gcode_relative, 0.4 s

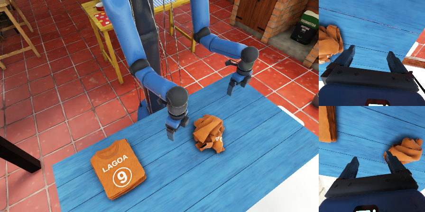R 537 -228 983, 0 -1 -100, -39 92 0, 81. L 488 211 925, 0 0 -100, 0 100 0, 94. Base. Camera 863 -468 1676, -55 28 -79, 54 84 -7

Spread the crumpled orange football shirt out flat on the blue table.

T1 G91 G1 X15.9 Y41.9 Z-8.1 A0.2 B-0.2 C15.6 S74.0
